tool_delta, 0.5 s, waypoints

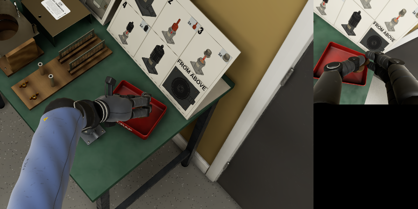R 57 1247 604, 60 63 49, 80 -45 -40, 1, tips 0 -13 176, 15 8 177, -15 13 178. Base. Camera 1376, 7 90 43, 100 -8 0

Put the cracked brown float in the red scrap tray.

R475481527499500499499t500504498i500501500m500496498 B500500500
